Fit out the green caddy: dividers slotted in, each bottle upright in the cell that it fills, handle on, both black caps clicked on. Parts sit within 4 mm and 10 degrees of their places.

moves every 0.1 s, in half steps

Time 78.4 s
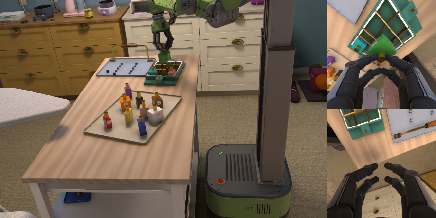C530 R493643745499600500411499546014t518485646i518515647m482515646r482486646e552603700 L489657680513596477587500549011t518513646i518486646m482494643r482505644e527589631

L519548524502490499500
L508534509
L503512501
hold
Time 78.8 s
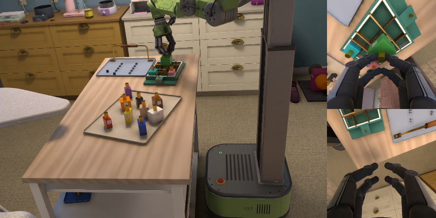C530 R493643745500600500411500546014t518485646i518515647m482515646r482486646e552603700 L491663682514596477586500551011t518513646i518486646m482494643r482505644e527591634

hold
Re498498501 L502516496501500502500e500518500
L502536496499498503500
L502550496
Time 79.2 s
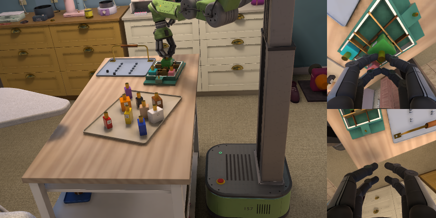C530 R493643745500600500411499546014t518485646i518515647m482515646r482486646e552603700 L491667682513596477586500552011t518513646i518486646m482494643r482505644e527595634

L501548497
L501532497
L502512496
hold
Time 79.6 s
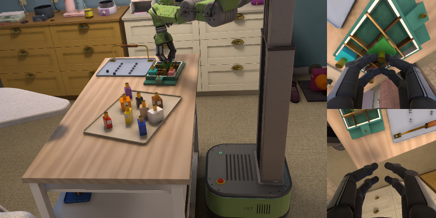C530 R493643745500600500411500546014t518485646i518515647m482515646r482486646e552603700 L491674682513596477585501552011t518513646i518486646m482494643r482505644e527597634

Le500524500
L502500496498500501500
hold
hold
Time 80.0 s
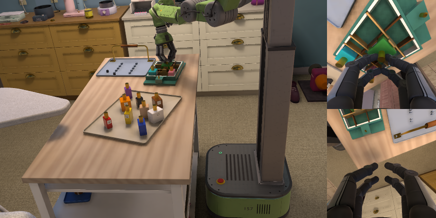C530 R493643745499600500411499546014t518485646i518515647m482515646r482486646e552603700 L491674682513596476585502552011t518513646i518486646m482494643r482505644e527598634

R478498501 Lt500490496i500515494m500508496r500491496
R455498505 L502498499t500497499i500505499m500503499r500497499
R444498507499500498500 Lt500501500i500499500m500499500r500501500
R450498506 L501492497t500501500i500499500m500499500r500501500
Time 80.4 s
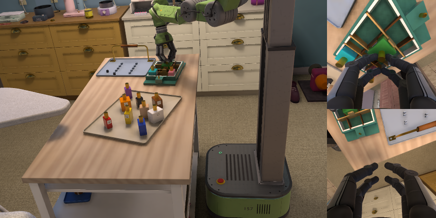C530 R486643746500600500411500546014t518485646i518515647m482515646r482485646e546601703 L491673682513596476585502552013t518514647i518485647m482493644r482506644e527598634

R471496503 L501468497t500502500i500498500m500498500r500502500
R492496498 L499442491t500502500i500498500m500498500r500502500
L486446464500504500500t500505500i500495500m500493501r500508501
L470468432500508500500t500507500i500493500m500488502r500513502
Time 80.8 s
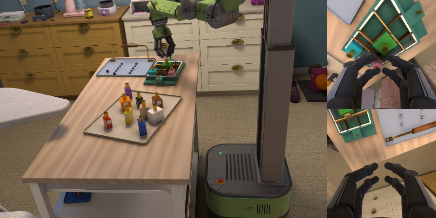C530 R482642746500600499411501546014t518485646i518515647m482515646r482485646e543600704 L489665678512596476586502551021t518519647i518482647m482489644r482511645e527595632

L456490408499510498500m500488502r500513502
L448496398500512500500m500491502
L448500394500512500500m500495501r500505501
L449502396500512500500m500497501
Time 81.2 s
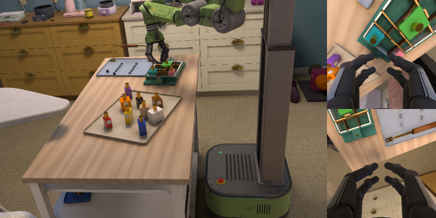C530 R482642746500600499411501546014t518485646i518515647m482515646r482485646e543600704 L478664657510597476590501544030t518523647i518477647m482478646r482522646e527598620

L449502396499512498500m500498500
L449502396498512501500r500501500
L449502396498512501500
L449502396500512500500
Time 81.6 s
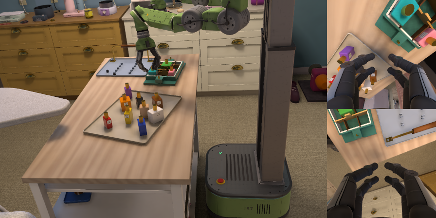C530 R482642746500600499411501546014t518485646i518515647m482515646r482485646e543600704 L467665636509597476593501536030t518523647i518477647m482477646r482523647e526601609

L449502396500512500500
L449502396498512501500
L450502395498512501500
R502498499 L450502397500514500500
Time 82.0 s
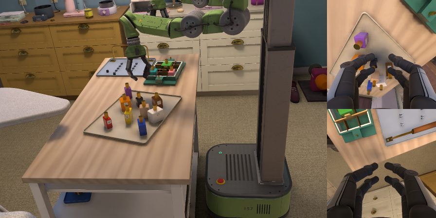C530 R482642746500600499411501546014t518485646i518515647m482515646r482485646e543600704 L457665615507597475596500528030t518523647i518477647m482477646r482523647e524604601

L449502396500514500500
L449500396499512503500
L449500396499512503500
L449500396498512501500
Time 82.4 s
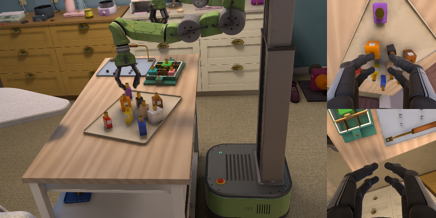C530 R482642746500600500411500546014t518485646i518515647m482515646r482485646e543600704 L447666596505597475598500520030t518523647i518477647m482477646r482523647e520606594

L447502397500512500500
L448502398501512502500
L448502398499512503500
L452502401498512501500
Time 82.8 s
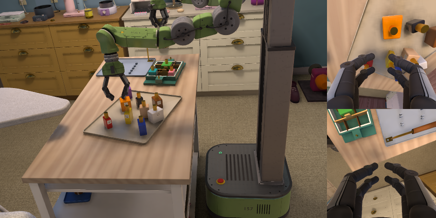C530 R482642746500600500411500546014t518485646i518515647m482515646r482485646e543600704 L435667572503597475599500511030t518523647i518477647m482477646r482523647e512606587

L452502405498512501500
L455504410501512502500
L460508424499510503500
L469510439499508503500
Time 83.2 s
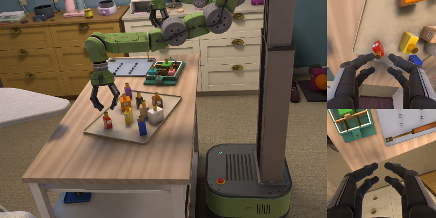C530 R482642746500600500411500546014t518485646i518515647m482515646r482485646e543600704 L426668555502597475600499503030t518523647i518477647m482477646r482523647e503603579

L483506466
L495502487
Le496536500
hold
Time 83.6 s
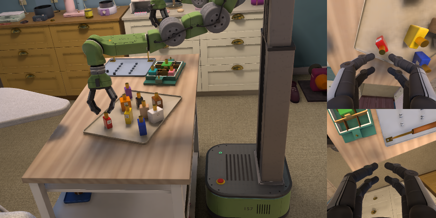C530 R482642746500600500411500546014t518485646i518515647m482515646r482485646e543600704 L425669552501597475600500502030t518523647i518477647m482477646r482523647e501602577

hold
hold
L502498503
hold
hold
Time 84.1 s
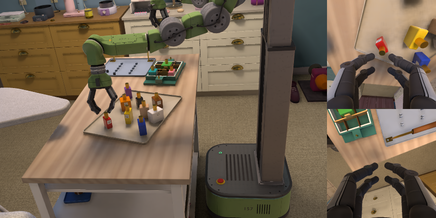C530 R482642746500600500411500546014t518485646i518515647m482515646r482485646e543600704 L425669552500597475600500502030t518523647i518477647m482477646r482523647e501603577

L503498501
hold
hold
L502510499500504500500t500494500i500506500m500505500r500494500
L502524499500506500500t500489500i500512500m500511500r500489500
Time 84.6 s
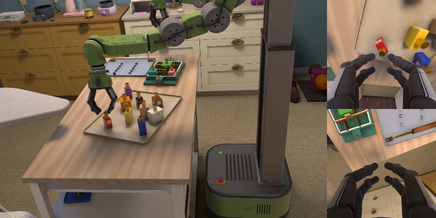C530 R482642746500600500411500546014t518485646i518515647m482515646r482485646e543600704 L425670553500597474600500501028t518522647i518478647m482477646r482523647e501603577

L504532500500506500500t500489500m500512500r500488500
L504532500t500497499i500505499m500505499r500495499
L503522501t500492497i500512495m500510496r500489496
Lt500487494i500520491m500516492r500483492
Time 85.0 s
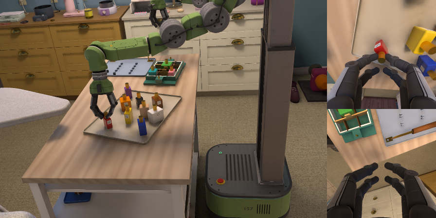C530 R482642746500600500411500546014t518485646i518515647m482515646r482485646e543600704 L425676553500597475600500499013t518514646i518486647m482488645r482512646e501605577

Lt500485493i500522490m500518491r500482491
Lt500486494i500520491m500511495r500489494
L503494501t500492497i500511496m500502500r500498499
L506462506500498500500i500510496r500499500
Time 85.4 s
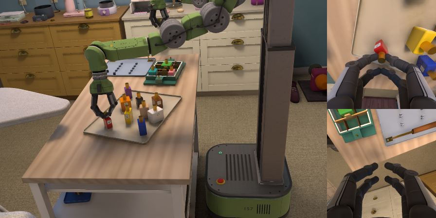C530 R482642746500600500411500546014t518485646i518515647m482515646r482485646e543600704 L425675553500597475600500499011t518514646i518486646m482493643r482506643e501605577

L509428516500496500500
L518410538500492500500t500491497i500512496m500504499r500497499
L529414562500488500500t500490496i500515494m500506497r500494497
L536430583500484500500t500488495i500517493m500508496r500492496
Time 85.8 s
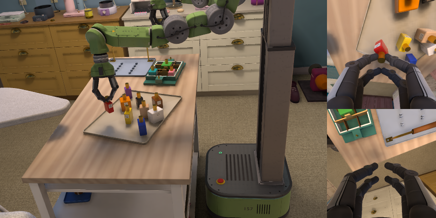C530 R482642746500600500411500546014t518485646i518515647m482515646r482485646e543600704 L429659562500597474600501505011t518513646i518486647m482494643r482506644e505601581

L541450594501482497500t500487495i500519492m500509496r500490496
L545470601501480497500t500486494i500520491m500510495r500489495
L545482606501480497500t500485493i500522490m500512494r500487494
L546488607502480499500r500488494
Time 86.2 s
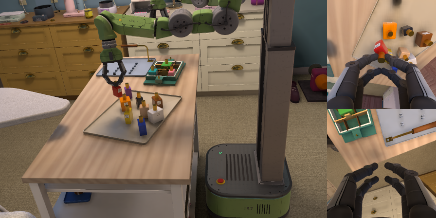C530 R482642746500600500411501546014t518485646i518515647m482515646r482485646e543600704 L437653582505597475598500518011t518513646i518486647m482494643r482505643e511598589

L548490606502480499500t500486494i500521491m500511495r500489495
L548490606502478499500e516486539
L548490606502478499500
L546490607500480500500
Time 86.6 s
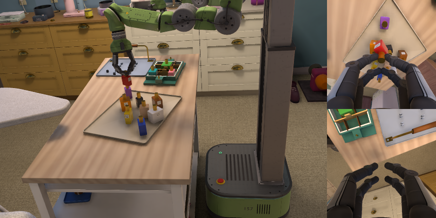C530 R482642746500600500411500546014t518485646i518515647m482515646r482485646e543600704 L445652602507597476595501531011t518513646i518486647m482494643r482505644e515595597

L547492605499480498500t500487494i500519491m500510495r500491495e508482542
L547490605502480499500e505488541
L547490605502478499500e503492542
L547492605502480499500e502492543
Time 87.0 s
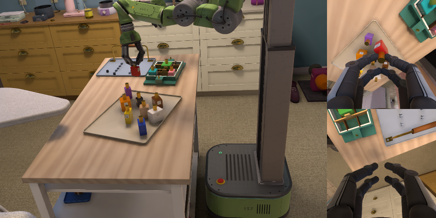C530 R482642746500600500411500546014t518485646i518515647m482515646r482485646e543600704 L455650626511597477589501546011t518513646i518486647m482494643r482505643e518593605

L546492603502480499500e500490544
L546490603502480499500e499488547
L546490603502478499500e498488548
L545492601502480499500t500489496i500517493m500507497r500493497e499488549
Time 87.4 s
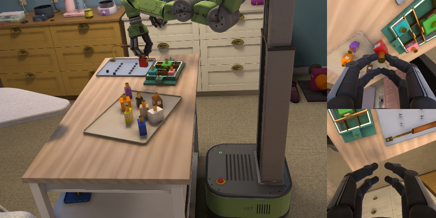C530 R482643747500600500411500546014t518485646i518515647m482515646r482485646e543600704 L464649648515597479582500558011t518513646i518486647m482494643r482505643e518591615

Re497498502 L544496599502480499500t500490496i500515494m500505498r500494498e499492549
L543504593503482501500t500491497i500513495m500504499r500496499e499492549
Re498496501 L540514588501482502500t500490495i500515494m500505497r500494497e498496548
L533530573501484502500t500489495i500516493m500507497r500493496
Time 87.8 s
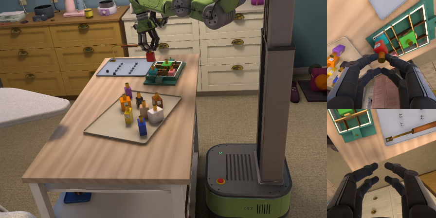C530 R482642747500600500411500546014t518485646i518515647m482515646r482485646e543600704 L472651667517597480574501568011t518513647i518486647m482494643r482506644e518589625

L528544560502488499500t500488495i500517493m500508496r500492496
L518554536502492499500t500487494i500519491m500510495r500490495
L509554516t500486494i500520491m500511495
L504538502
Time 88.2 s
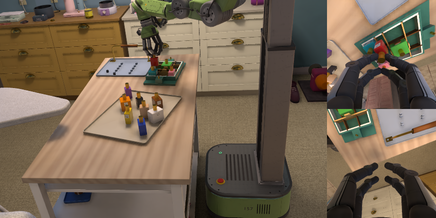C530 R482643747500600500411501546014t518485646i518515647m482515646r482485646e543600704 L475661675519596481570500571011t518513646i518486647m482494643r482505643e517592631

Lr500489495
hold
Lt500490496i500514494m500505498r500495498
L502498496501500502500t500494498i500509497m500499500r500499500
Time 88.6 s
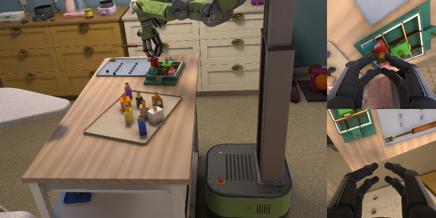C530 R482642746500600500411500546014t518485646i518515647m482515646r482485646e543600704 L475662675518597482570500571011t518513646i518486647m482494644r482506644e517594631

Lr500500499
L501502497501502502500
L501512497499506503500r500499500
L501524497
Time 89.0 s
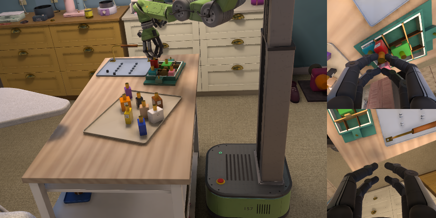C530 R482642746500600500411501546014t518485646i518515647m482515646r482485646e543600704 L475664675517597481572501569012t518514647i518486647m482492644r482507644e518595630

L502534496500504500500t500493497i500510496m500502500r500498500
L501538497
L501540497
L502530499t500492497m500503499r500498499
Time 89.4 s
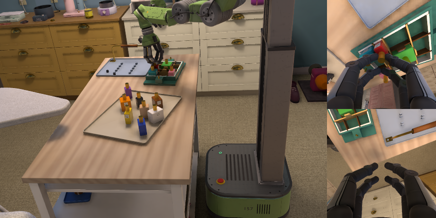C530 R482642747500600500411500546014t518485646i518515647m482515646r482485646e543600704 L475672674517597481573501569012t518514647i518486647m482492644r482506644e517598631

Lt500491496i500512495m500504498r500496498
Lt500493497i500509496m500501499r500499499
L502500496t500494498i500509497
hold
Lt500497499i500505499m500501500r500499500
Lt500499500i500501500
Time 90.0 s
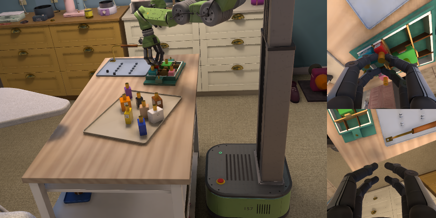C530 R482642747500600500411501546014t518485646i518515647m482515646r482485646e543600704 L475673675517597481573501569013t518514647i518485647m482492644r482507644e517599631

L502498496t500501500i500499500m500499500r500501500
Lt500502500i500498500m500498500r500502500
L502482496i500498500m500497500r500503500
L502452499t500503499i500497499m500497500r500503500e502482499
L501440481500506500500t500508499i500492499m500489501r500512501e506488490
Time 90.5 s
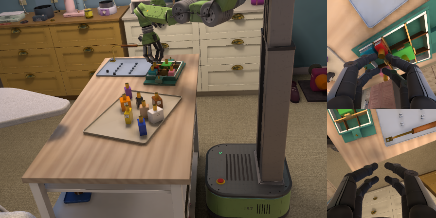C530 R482642747500600499411501546014t518485646i518515647m482515646r482485646e543600704 L475667675516597481573501568019t518517646i518482647m482489644r482510644e518598631

L501458451497518499500t500507500i500494500m500489502r500512502
L504484419495528496500m500490502r500511502
L503494406493536495500m500494501
L502498400493538495500i500499500r500504501
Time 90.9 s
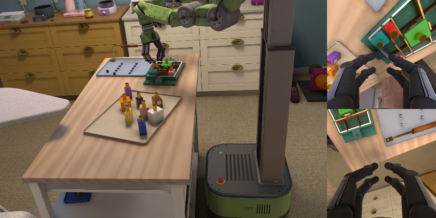C530 R482642746500600499411501546014t518485646i518515647m482515646r482485646e543599704 L475663659514596475585501552030t518523647i518477647m482478646r482522646e522600622

L501502398493540495500m500498501
L502504400493540495500
L502504400492540498500
L501504398492538498500
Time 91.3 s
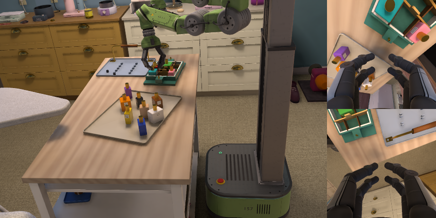C530 R482642747500600499411501546014t518485646i518515647m482515646r482485646e543599704 L475664638508594468596501526031t518523647i518477647m482477647r482523647e530606611

L503504397492538498500
Re498502501 L502504400492538498500e541520451
L502504400490540499500
L502504400491540501500
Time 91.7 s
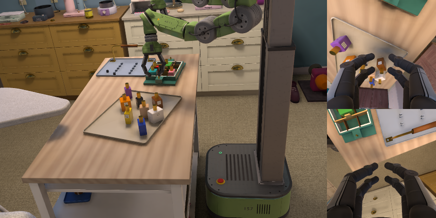C530 R482642746500600499411501546014t518485646i518515647m482515646r482485646e543599704 L475665618499593462600500499031t518523647i518476647m482477647r482523647e539611600

L504506399491538501500
L504504399491538501500
L502506400491538501500
L502508408492536502500
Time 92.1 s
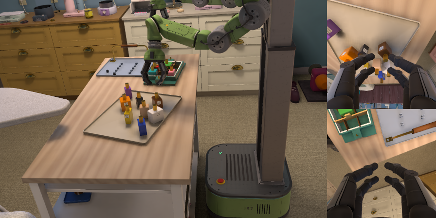C530 R482642746500600499411501546014t518485646i518515647m482515646r482485646e543600704 L475666597488591459596500473031t518523647i518476647m482477647r482523647e550619591

L502512420492532502500e547534470
L503512445494522501500e533526481
L503508473
hold
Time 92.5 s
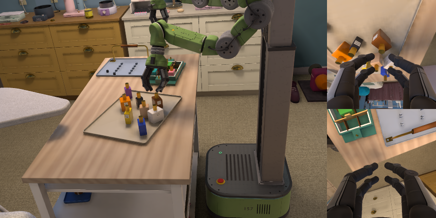C530 R482642746500600500411500546014t518485646i518515647m482515646r482485646e543600705 L475668588482589459592500461031t518523647i518476647m482477647r482523647e557624586

hold
hold
L502512499t500494500i500506500m500506500r500494500
L501524497t500489500i500511500m500512500r500489500
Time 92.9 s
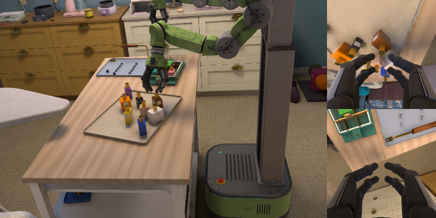C530 R482642746500600500411500546014t518485646i518515647m482515646r482485646e543600704 L475670588483589458592500461025t518520647i518479647m482479647r482521647e557624586

L501534497t500493500i500506500m500506500r500494500
L502534499t500495498i500508497m500509497r500492497
L502522499t500490496i500515494m500515494r500485494
Lt500485493i500523490m500522489r500478490
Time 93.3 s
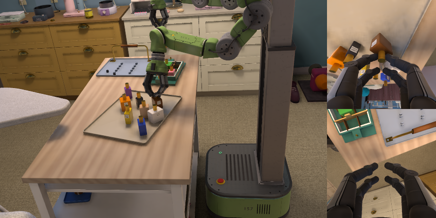C530 R482642746500600500411500546014t518485646i518515647m482515646r482485646e543600704 L475675588483589458592500461012t518514646i518486645m482490645r482511644e558626586

Lt500485494i500521491
Li500521491r500487494
L504496502500502500500m500513494
L505468516500510500500
L506440531500518500500
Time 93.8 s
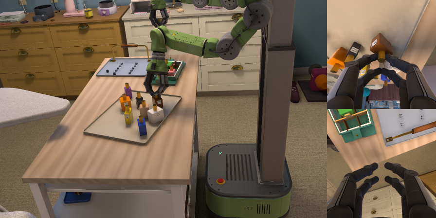C530 R482642746500600500411501546014t518485646i518515647m482515646r482485646e543600705 L476673589482589459591500459011t518513646i518487646m482495643r482506643e558626586

L510438550500528500500
L513454562500536500500
L514470568500540500500
L512478569500540500500
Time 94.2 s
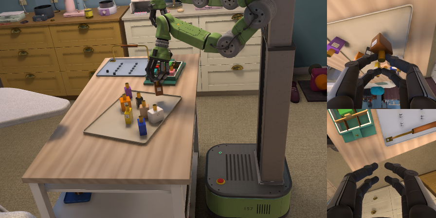C530 R482642746500600500411500546014t518485646i518515647m482515646r482485646e543600704 L477663601472589464579500438011t518513646i518487646m482495643r482506643e560623586

L512486569502540499500
L512486569502540499500
L512488569502540499500
L511488567500540500500
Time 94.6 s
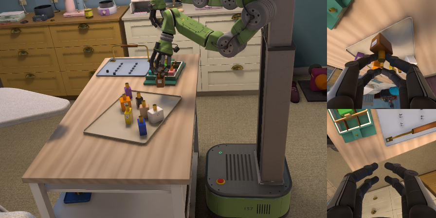C530 R482642746500600500411501546014t518485646i518515647m482515646r482485646e543600705 L479660616464589473558500419011t518513646i518487646m482495643r482506643e560623586

L513486566500540500500
L513486566502540499500
L511486567502540499500
L511486567503540501500
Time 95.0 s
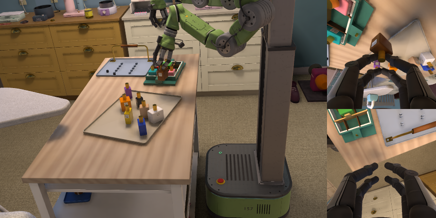C530 R482642746500600500411500546014t518485646i518515647m482515646r482485646e543600704 L481658631458589485533499406011t518513646i518487646m482495643r482506643e559624587

L512486569501540502500
L512486569500540500500
L511486567502540499500
L511488567502540499500
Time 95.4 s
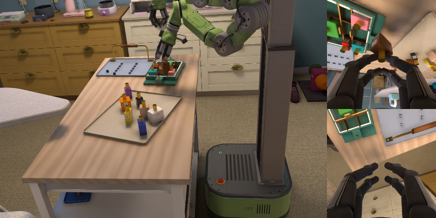C530 R482642746500600500411500546014t518485646i518515647m482515646r482485646e543600704 L483656644455589495509499400011t518513646i518487646m482495643r482506643e557624590

L511486567502540499500
L511486567500540500500
L511486567500540500500
L513486566502540499500
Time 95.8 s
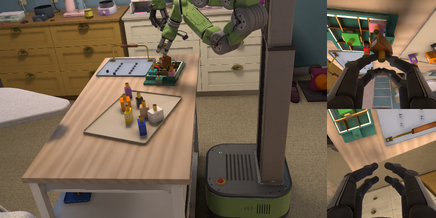C530 R482642746500600500411500546014t518485646i518515647m482515646r482485646e543600704 L485653660456589509477499403011t518513646i518487646m482495643r482506643e554623595

L511486567502540499500
L510486566502540499500
L511486567503540501500
L511486567503540501500
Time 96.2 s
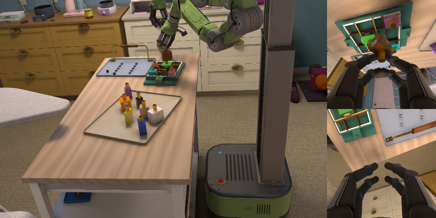C530 R482642747500600500411500546014t518485646i518515647m482515646r482485646e543600704 L487650675461589522451500413011t518513646i518487646m482495643r482506643e551622601

L511486567500540500500
L510486566500540500500
L511492567500540500500
L510502566502540499500
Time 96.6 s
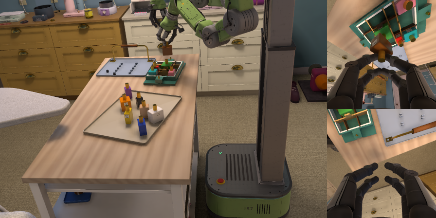C530 R482642747500600500411500546014t518485646i518515647m482515646r482485646e543600704 L489649690469590532428499430011t518513646i518487646m482495643r482506643e547620609

L510524561502538499500
L507544552503532501500
L506556534501520502500
L504556514501510502500
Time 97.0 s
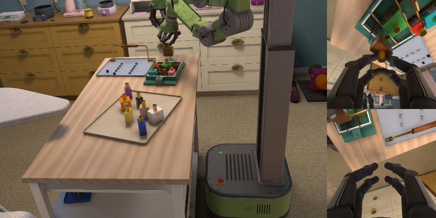C530 R482642747500600500411500546014t518485646i518515647m482515646r482485646e543600704 L490656701476590538415499448011t518513646i518487646m482495643r482506643e544621614

L503538501t500485493i500520491
hold
hold
hold
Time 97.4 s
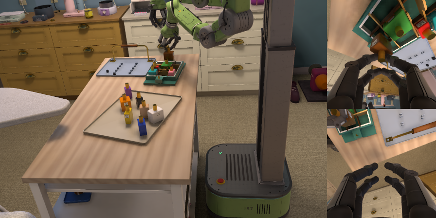C530 R482642746500600500411500546014t518485646i518515647m482515646r482485646e543600704 L490661701477589539414499449011t518513646i518487646m482495643r482506643e544623613

hold
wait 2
L502496496
hold
L502498496
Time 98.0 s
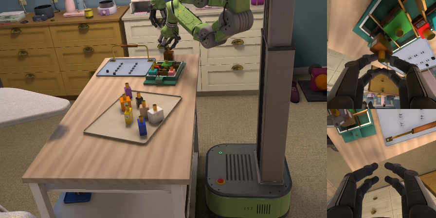C530 R482642747500600500411501546014t518485646i518515647m482515646r482485646e543600704 L490661701477589539414499449011t518513646i518487646m482495643r482506643e544623613

L501498497
hold
L501502497499498498500
L501510497499494498500
L500522500500492500500
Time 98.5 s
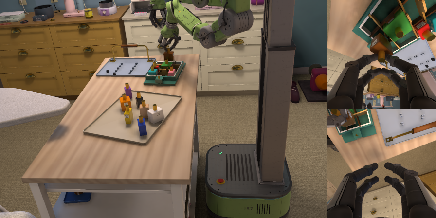C530 R482642747500600500411501546014t518485646i518515647m482515646r482485646e543600704 L490662701477590538415500448011t518513646i518487646m482495643r482506643e544623613

L502534499
L502540496
L502540496500500500500
L501532497
